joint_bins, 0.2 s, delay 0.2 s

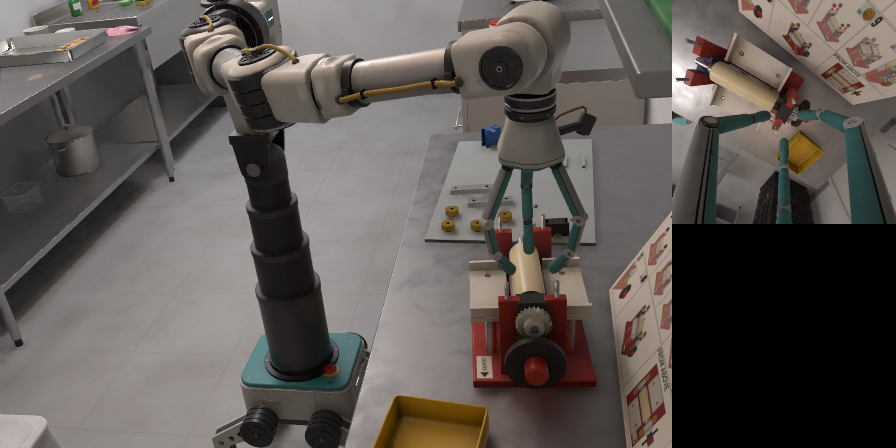R joints 97 60 -83 43 -97 101 -112, 588 -600 204, -1 1 -100, 8 -100 -1, 47, tips 0 -30 199, 26 15 199, -26 15 199. Torso joints 384. Base. Camera 590 -1459 727, -26 85 -46, 97 22 -13

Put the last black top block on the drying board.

128 128 128 128 128 128 128 70 128 128 128 128 128 128 128 128 128 128 128 128 128
